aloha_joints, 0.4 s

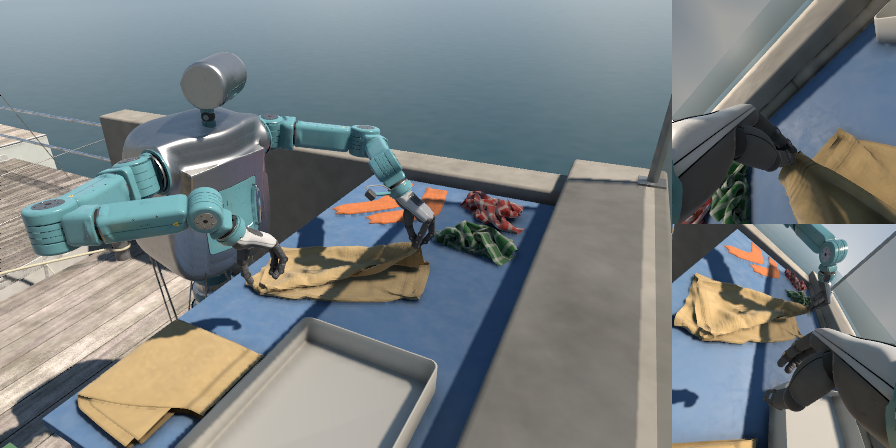R joints 113 65 -96 113 111 -58 -25, 472 -215 172, 0 0 -100, 36 93 0, 39, tips 16 20 124, 21 74 125, 4 74 125. L joints 94 34 -81 86 52 -75 60, 655 179 125, 0 0 -100, -100 -10 0, 0, tips 13 -41 125, 22 -49 125, 1 -50 125. Torso joints 231. Base. Camera 1141 -831 752, -53 71 -46, 81 59 -3
[1.646, 0.593, -1.415, 1.508, 0.913, -1.304, 1.055, 0.00, 0.013, -0.041, 0.125, 0.022, -0.049, 0.125, 0.001, -0.050, 0.125, 1.964, 1.142, -1.677, 1.974, 1.932, -1.012, -0.441, 0.41, 0.016, 0.020, 0.124, 0.021, 0.074, 0.125, 0.004, 0.074, 0.125, 0.231, 0.000, 0.000, 0.000]

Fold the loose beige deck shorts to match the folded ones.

[1.599, 0.465, -1.437, 1.377, 0.835, -1.290, 1.136, 0.01, 0.020, -0.079, 0.105, 0.018, -0.025, 0.113, 0.005, -0.038, 0.118, 1.964, 1.142, -1.677, 1.973, 1.933, -1.011, -0.442, 0.41, 0.015, 0.020, 0.124, 0.021, 0.074, 0.125, 0.004, 0.074, 0.125, 0.230, 0.000, 0.000, 0.000]
